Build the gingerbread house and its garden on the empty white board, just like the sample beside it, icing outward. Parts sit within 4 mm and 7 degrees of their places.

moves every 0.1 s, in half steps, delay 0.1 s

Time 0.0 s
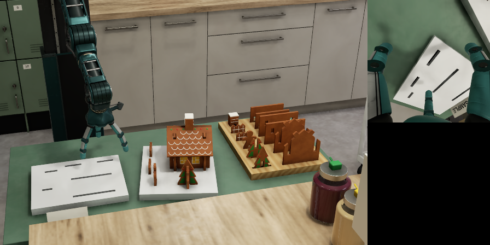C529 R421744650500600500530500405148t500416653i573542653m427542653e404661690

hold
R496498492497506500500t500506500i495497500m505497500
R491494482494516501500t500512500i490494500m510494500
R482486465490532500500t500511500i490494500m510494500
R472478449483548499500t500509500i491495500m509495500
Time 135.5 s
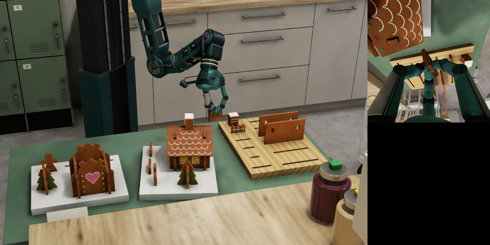C529 R516720672519598499547492588004t500492651i514508652m494504651e470697720

R383460471491498516500
R378472469495504517500
R378490467500510520500
R375506464506514521500
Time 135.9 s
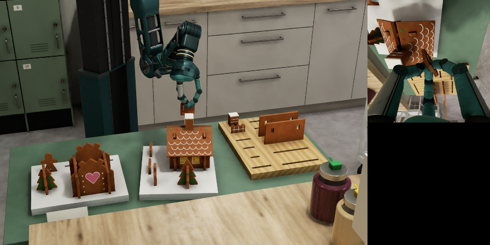C529 R489712665507600493547502588004t500492651i514508652m494504651e462698723

R379522463510516521500
R379532461511516518500
R381540463513516514500
R382546465514516510500
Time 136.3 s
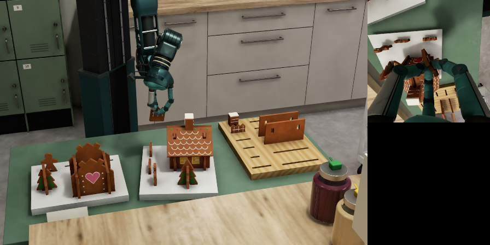C529 R467716658496600500555502583004t500492651i514508652m494504651e459699722

R384552466513516506500
R384558466513516502500
R386564468511516494500
R391568471508516488500
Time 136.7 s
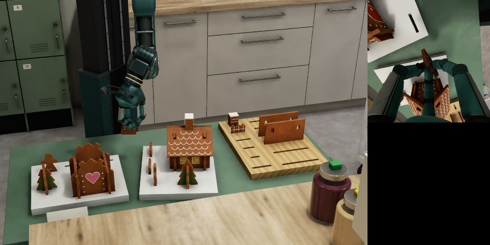C529 R440729652496599512565494576004t500492651i514508652m494504651e455698718

R402572475505514483500
R417574481502512477500
R445564486498508478500
R468550492496506480500
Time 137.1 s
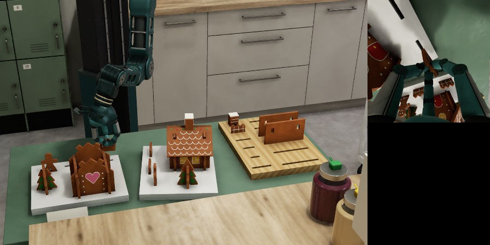C529 R424742648511598514569482570004t500492651i514508652m494504651e450697713

R489528496
R498512500499502496500
hold
hold
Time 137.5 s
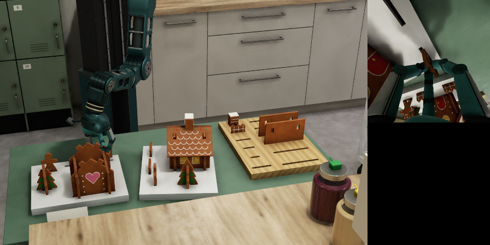C529 R422746647517598513569479569004t500492651i514508652m494504651e448697712

R499502494498502500500
R500504490
R501504492500502500500
R502504498
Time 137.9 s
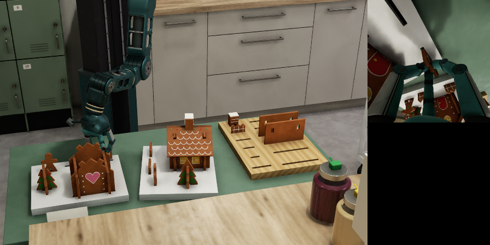C529 R422747646517598513570479569004t500492651i514508652m494504651e448697712

R500506500
R500506500
R500506500
R500506500
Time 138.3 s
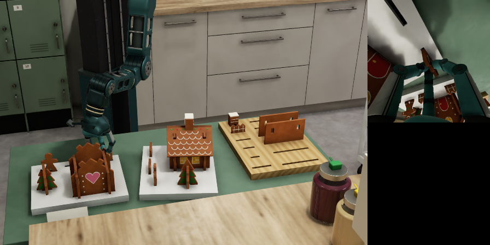C529 R422748646517598513570479568004t500492651i514508652m494504651e448697712

R500510500
R500512500
R500514500
R500514500
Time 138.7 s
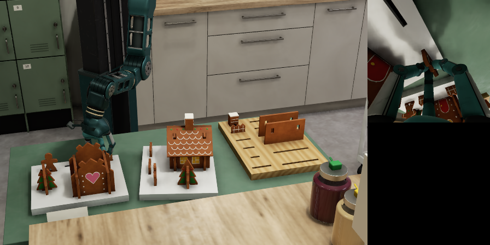C529 R422750646517598513570479568004t500492651i514508652m494504651e448697712

R500512500
R500508502
hold
hold
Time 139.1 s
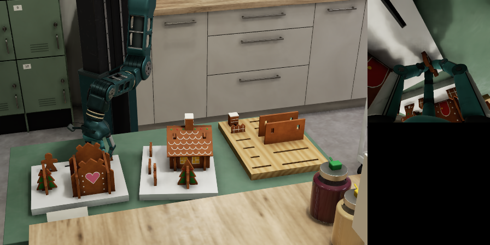C529 R422752646517598513570479568004t500492651i514508652m494504651e448697712

hold
Rt500507496
Rt500502498i490494494m506497495
Rt500493500i498499498m496502499
Rt500488502i504502500m489506501
Rt500487502i505503500m488507502
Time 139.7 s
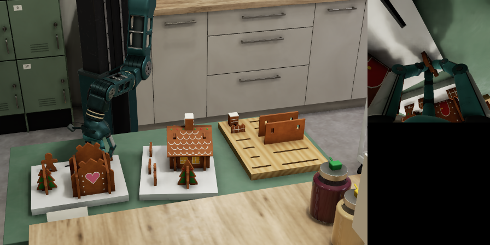C529 R422752646517598513570479568011t500486651i515508652m490506651e448697712

Rt500490502i505503501m488507502
Rt500497500i503502500m495503501
Ri501500500m499501500
Rt500501500
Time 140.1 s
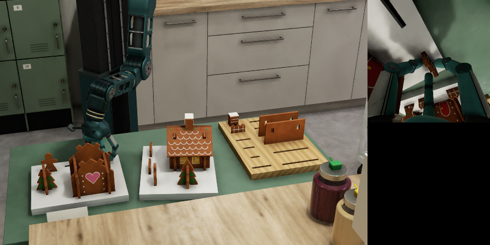C529 R422752646517598513570479568027t500478652i519511652m481511652e449697712

hold
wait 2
R496482499
R493460497500500502500
R496442499501500508500
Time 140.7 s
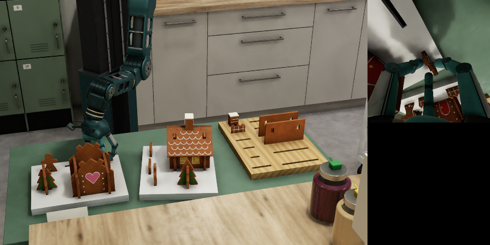C529 R422748646516598513570480568027t500479653i519511652m481511652e448697712

R507434503503498514500
R533434514503494518500
R566440525506490519500
R596450537507486517500
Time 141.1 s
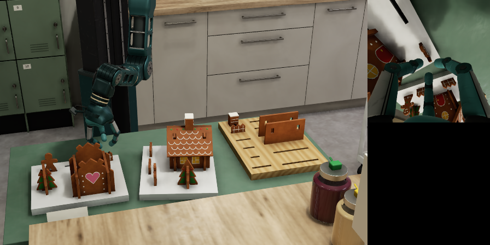C529 R427735648504599515570486571027t500479653i519511652m481511652e451697713

R616458544506480511500
R623468549505476505500
R623474551504476501500
R625480552504472499500
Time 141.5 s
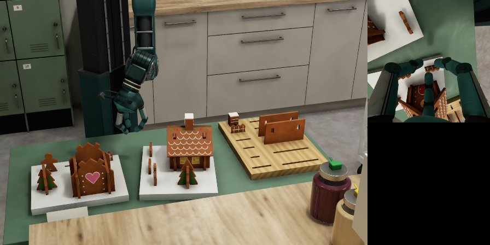C529 R451728658495598517559489580027t500479653i519511652m481511652e457698720

R628486554504470497500
R628492554501466494500
R627496552501464492500
R627500552501462492500
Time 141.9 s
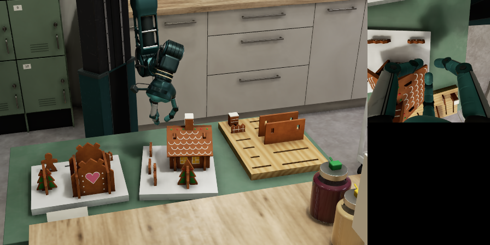C529 R474726667493598516542488590027t500479653i519511652m481511652e458699724

R629504551501462492500
R627510552498462490500
R628514554496462489500
R626518556496464489500
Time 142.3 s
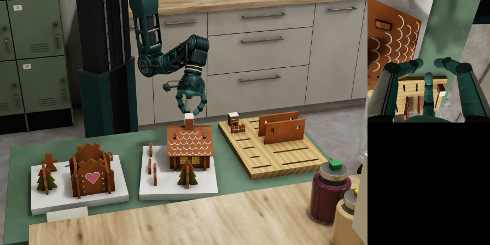C529 R502727679494599512512488599027t500479653i519511652m481511652e462699725

R627522558494466489500
R625526560492468487500
R621532561490470488500
R608542557488474490500
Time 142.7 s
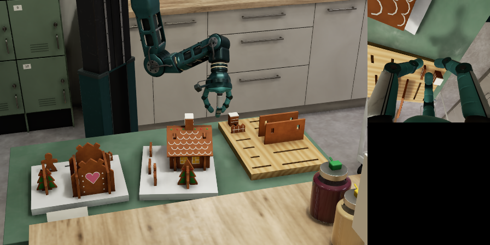C529 R527732691499600505489495599027t500479653i519511652m481511652e469698726

R593548550486478492500
R564550537487482494500
R537544522489488498500
R514528510494494499500
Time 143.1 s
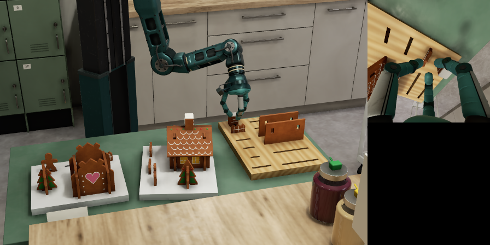C529 R541741699501600496476504597027t500479653i519511652m481511652e473697728

R504512501
hold
hold
R502510500
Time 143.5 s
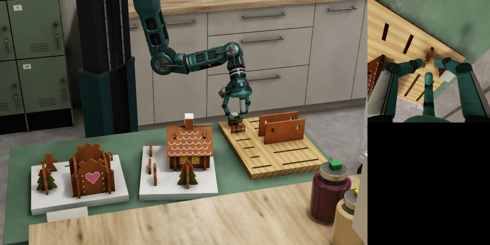C529 R542743699501600495476505597027t500479653i519511652m481511652e472697728

R502520500500502500500
R500532500
R500536500t500503500i498499500m502499500
R500534500t500505500i496498500m504498500
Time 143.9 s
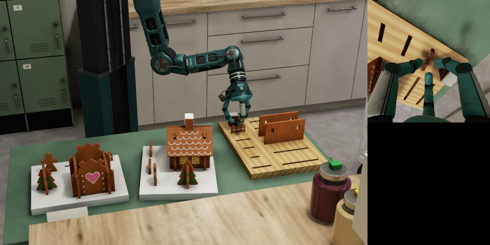C529 R542748699501600495476505597026t500479653i518511652m481511652e472697728

R500526500t500505500
R500514500t500505500i496498500m504498500
R500506500t500505500i496498500m504498500
Rt500505500i496498500m504498500
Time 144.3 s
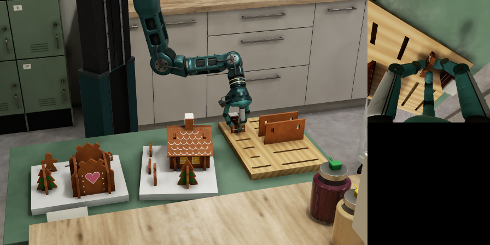C529 R542752699501600495476505597016t500485653i514508652m485508652e472697728

Rt500500499i496498500m504497500
Ri500500499m505497500
Rt500499499i500500499m505497499
Rm506497499
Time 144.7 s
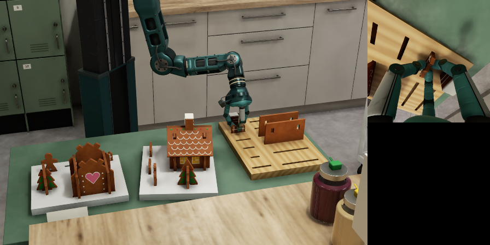C529 R542752699501600495476505597012t500484652i513507652m489506653e472697728

Rt500505498i495497498m505497497
Rt500509496i489494495m509495494
Rt500513494i486492492m512493491
Ri489494494
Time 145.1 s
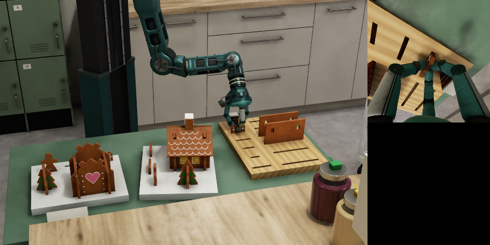C529 R542752699501600495476505597006t500485652i508505650m492505651e472697728

R500498500i493495496m509494494
R500496500t500511495m508494495
R500490500i494495496m508494495
R500482500i491495495m510494494
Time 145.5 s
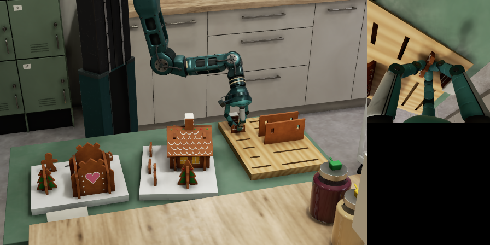C529 R542752699501600495476505597005t500485652i507504650m493504651e472697728

R500476500
R500470500
R500468500
R500478500
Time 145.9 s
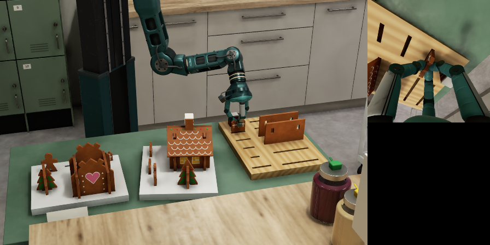C529 R542746699501600495476505597005t500485652i507504650m493504651e472697728

hold
hold
hold
R497498496501510494500
R493496493504524487500
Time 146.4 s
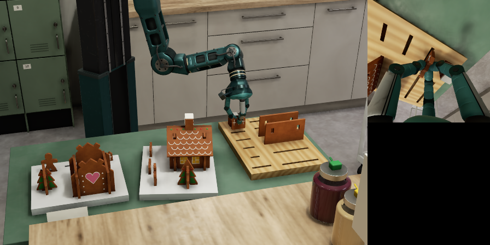C529 R542745699502600495477505597005t500485652i507504650m493504651e472697728

R486492488506540479500
R481490485509554470500
R476488480510564464500
R472486479509570460500
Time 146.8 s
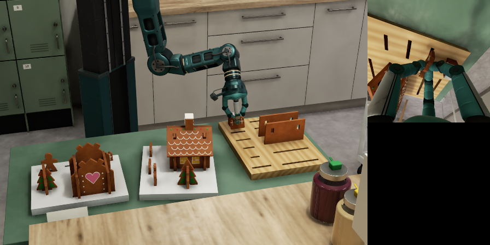C529 R540743696518598497508502600005t500485652i507504650m493504651e466698729

R469482477509572460500
R469482477509572460500
R469480475509572460500
R467480476507572460500
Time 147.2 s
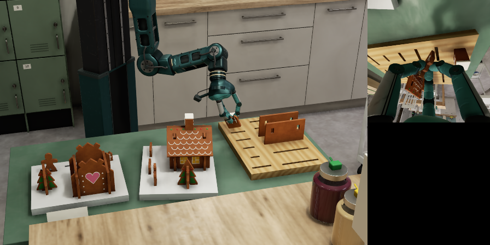C529 R534739691542590488554486583005t500485652i507504650m493504651e456699731

R463478474507572460500
R461476475505574460500
R458472473505574460500
R456472471505572460500
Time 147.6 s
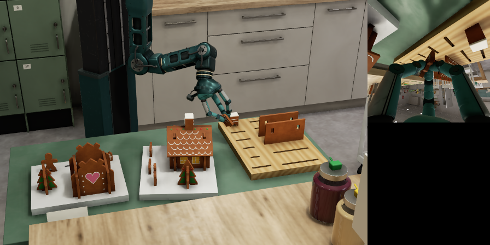C529 R527734686554577466581463546005t500485652i507504650m493504651e448699733

R452472470503572461500
R450472471503574461500
R446472469503574461500
R442472470501574463500
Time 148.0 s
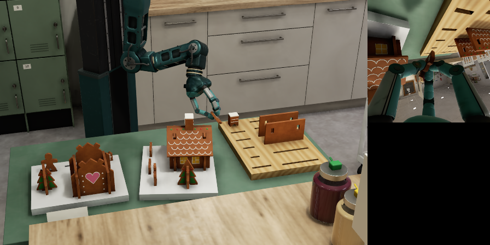C529 R518728680551565443581442507005t500485652i507504650m493504651e443698735

R440470470501576463500
R437470469499576464500
R433472468499576464500
R431474468497576464500
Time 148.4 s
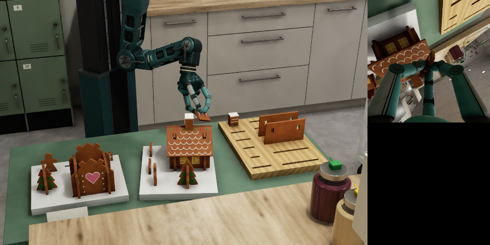C529 R503721672527553420552422465005t500485652i507504650m493504651e439697738

R425474469495576464500
R423476469494576467500
R421478468494576467500
R421480466492576469500
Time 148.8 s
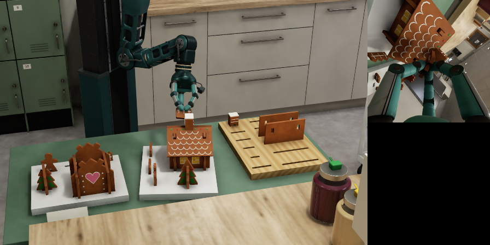C529 R487716666493548413507413451005t500485652i507504650m493504651e441697741

R419484466490576469500
R418488464490576467500
R416494465490578467500
R413500467490576467500
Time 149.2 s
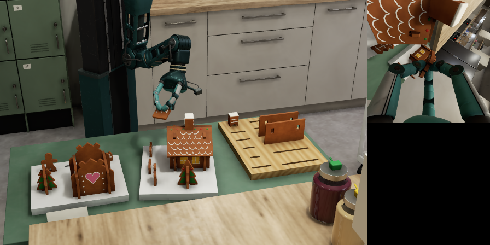C529 R469713659459549423463414465005t500485652i507504650m493504651e447698741

R411506468490576467500
R407510468490574465500
R405516469488574466500
R401520469487572464500
